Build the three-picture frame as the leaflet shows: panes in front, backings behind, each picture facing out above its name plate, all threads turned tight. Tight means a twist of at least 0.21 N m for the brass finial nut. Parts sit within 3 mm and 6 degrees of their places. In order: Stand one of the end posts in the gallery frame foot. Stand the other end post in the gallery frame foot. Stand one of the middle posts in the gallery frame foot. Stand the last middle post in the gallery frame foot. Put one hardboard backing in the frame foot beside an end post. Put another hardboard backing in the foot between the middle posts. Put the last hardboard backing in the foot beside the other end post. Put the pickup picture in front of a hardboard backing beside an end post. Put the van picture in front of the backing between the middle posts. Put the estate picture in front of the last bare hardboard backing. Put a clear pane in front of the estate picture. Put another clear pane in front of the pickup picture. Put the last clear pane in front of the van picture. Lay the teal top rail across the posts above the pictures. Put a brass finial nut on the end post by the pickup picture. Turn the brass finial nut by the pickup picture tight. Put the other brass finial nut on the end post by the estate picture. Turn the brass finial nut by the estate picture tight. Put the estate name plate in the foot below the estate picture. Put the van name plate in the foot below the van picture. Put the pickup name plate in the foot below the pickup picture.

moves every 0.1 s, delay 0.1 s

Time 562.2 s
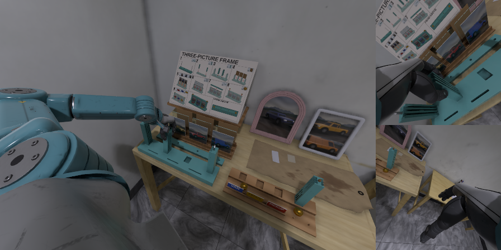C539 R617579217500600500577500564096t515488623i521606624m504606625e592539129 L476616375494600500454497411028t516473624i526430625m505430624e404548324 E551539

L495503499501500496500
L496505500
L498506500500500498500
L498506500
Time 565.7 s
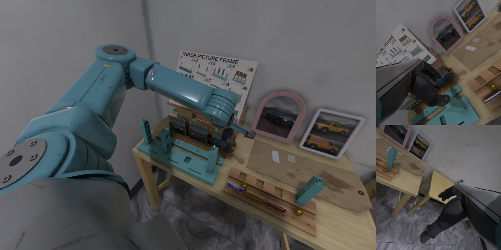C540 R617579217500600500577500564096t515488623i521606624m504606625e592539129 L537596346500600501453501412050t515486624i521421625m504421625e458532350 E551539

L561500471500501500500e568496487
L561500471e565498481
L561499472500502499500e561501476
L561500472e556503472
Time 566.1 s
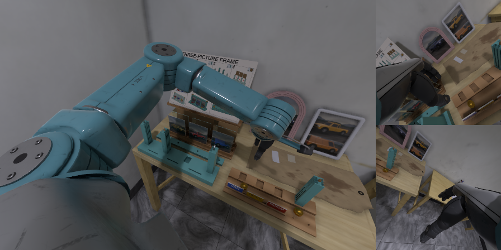C539 R617579217500600500577500564096t515488623i521606624m504606625e592539129 L563596334499600501452500412050t515486624i521421625m504421625e488531345 E551539

L561500472e554506467
L561500472e551508462
L558505473500501499500e548511458
L553510477e541514457
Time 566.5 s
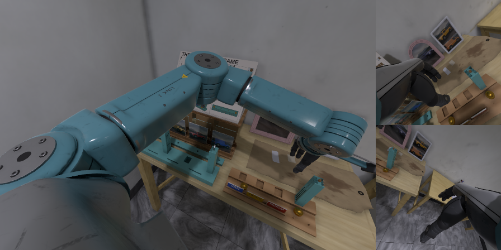C539 R617579217500600500577500564096t515488623i521606624m504606625e592539129 L588596322499600500451500413050t515486624i521421625m504421625e511533331 E551539

L536518484
L519521492
L506515499
hold
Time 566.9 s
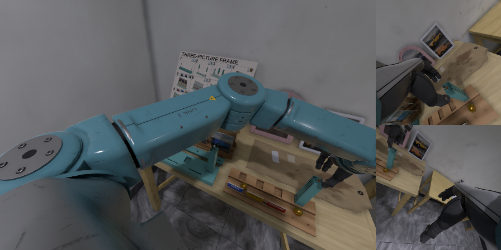C539 R617579217500600500577500564096t515488623i521606624m504606625e592539129 L604603315500600500451500413050t515486624i521421625m504421625e524540317 E551539

hold
hold
L500510501
L500521501
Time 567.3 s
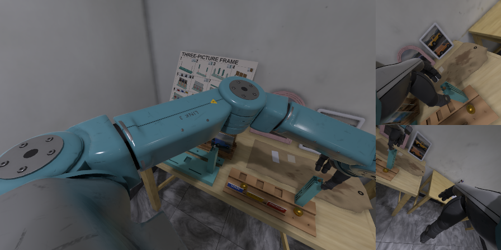C539 R617579217500600500577500564096t515488623i521606624m504606625e592539129 L605604315500600500451500413050t515486624i521421625m504421625e524541317 E551539

L500530500
L500530500
L500526500500501501500e500521496
L500519500e499520497
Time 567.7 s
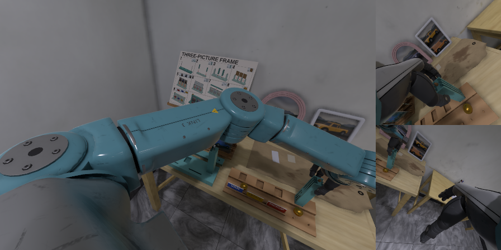C539 R617579217500600500577500564096t515488623i521606624m504606625e592539129 L605615315500600500451500413050t515486624i521421625m504421625e524547315 E551539

L500511500500500500500
hold
hold
hold
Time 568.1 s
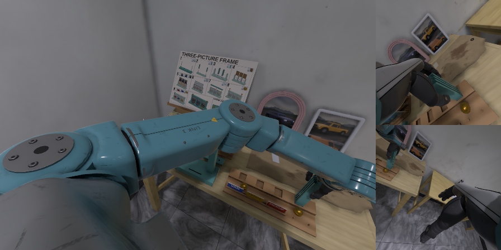C539 R617579217500600500577500564096t515488623i521606624m504606625e592539129 L605620315500600500450500413050t515486624i521421625m504421625e524552315 E551539

Lt502488501i501505501m500506502
Lt501488501i502508500m500509499
Lt503478496i502512498m500512497
Lt503477493i502512498m501512496
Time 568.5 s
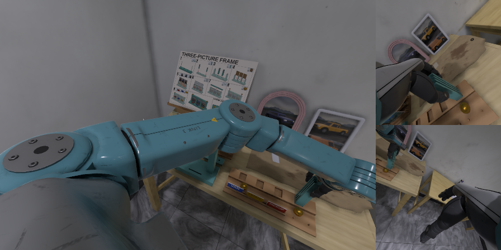C539 R617579217500600500577500564096t515488623i521606624m504606625e592539129 L605620315500600500450500413034t516476625i522427625m504428625e524552315 E551539

Lt503477492i501512497m501511496
Lt501477492i501512497m501511496
Lt500477491
hold
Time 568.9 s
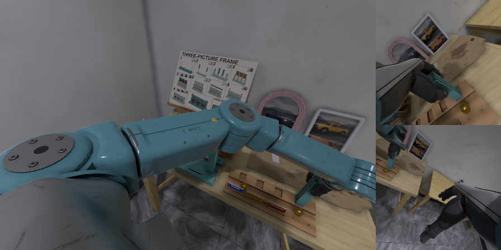C539 R617579217500600500577500564096t515488623i521606624m504606625e592539129 L605620315500600500450500413028t518472624i525429625m505429624e524552315 E551539

hold
L500485500
L496471502
L482466512
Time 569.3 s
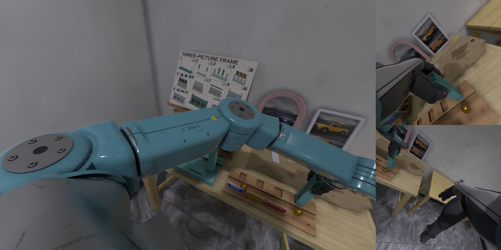C540 R617579217500600500577500564096t515488623i521606624m504606625e592539129 L605616315500600500450500413028t517472623i526429625m505429624e524551315 E551539

L466471523
L453482532e459483546
L446493536e452488545
L442500538499499501500e447493541
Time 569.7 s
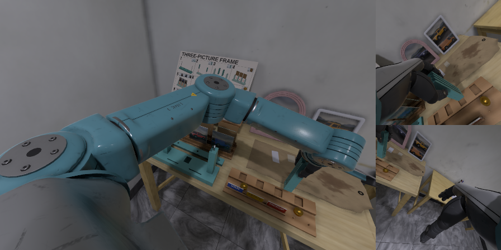C540 R617579217500600500577500564096t515488623i521606624m504606625e592539128 L590606325500600500450501413028t517472623i526429625m505429624e513544329 E551539

L442501538e445495535
L442500538500499501500e443495529
L442500538e440496524
L443501537e439497518
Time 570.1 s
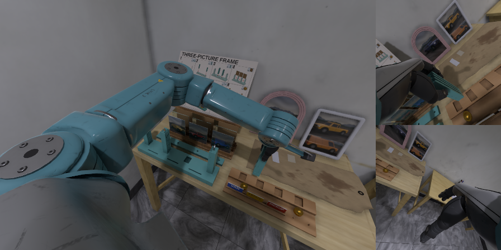C540 R617579217500600500577500564096t515488623i521606624m504606625e592539128 L566606341500600500451500413028t517472623i526429625m505429624e490541344 E551539

L443501537500499500500e435498513
L443500537e435498507
L443500536500499501500
L443500534499500503500
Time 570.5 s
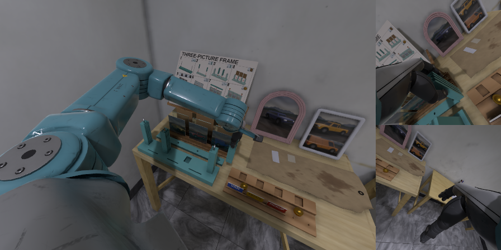C540 R617579217500600500577500564096t515488623i521606624m504606625e592539128 L542606356501600500452501412028t517472623i526429625m505429624e463540350 E551539

L442501531500500505500
L440503523500500506500
L440505511500501507500
L450507494500501507500
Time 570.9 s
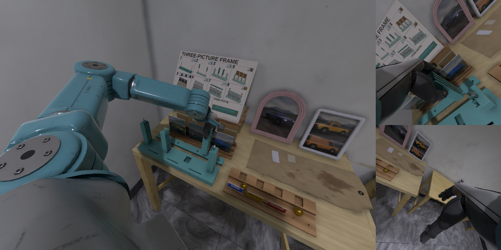C540 R617579217500600500577500564096t515488623i521606624m504606625e592539128 L517607367494600500452497413028t517472623i526429625m505429624e438541347 E551539

L463509482500501506500
L478511482500500504500
L489513490
L496509497
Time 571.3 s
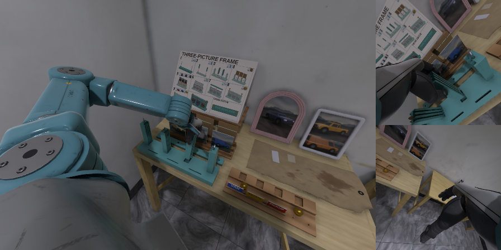C539 R617579217500600500577500564096t515488623i521606624m504606625e592539129 L503611362487599501451494413028t517472623i526429625m505429624e425542341 E551539

hold
L501500500500500501500
hold
hold
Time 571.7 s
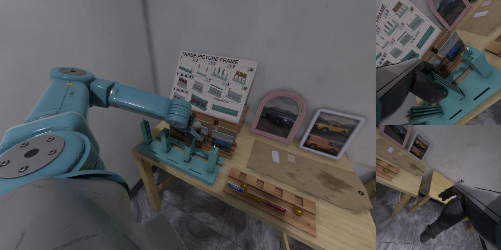C539 R617579217500600500577500564096t515488623i521606624m504606625e592539129 L502612361486599500451494413028t517472623i526429625m505429624e425543341 E551539

L500501500
L500503499501499500500
L500505499501498501500
L500506499
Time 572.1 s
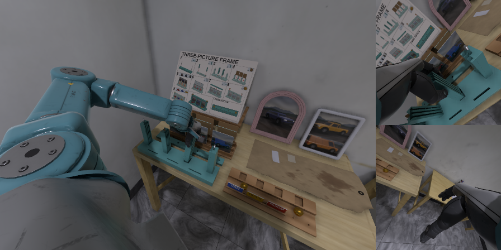C539 R617579217500600500577500564096t515488623i521606624m504606625e592539129 L502613361486599501452494412028t517472623i526429625m505429624e426543342 E551539

L500505500
L502503500
L503501501
L504500501
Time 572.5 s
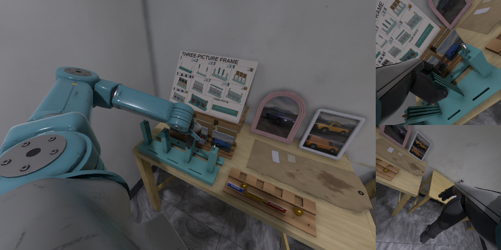C539 R617579217500600500577500564096t515488623i521606624m504606625e592539129 L503615361485599501453494412028t517472623i526429625m505429624e428543342 E551539

L504500501
Le504496502
L500501500
L497502500501500497500
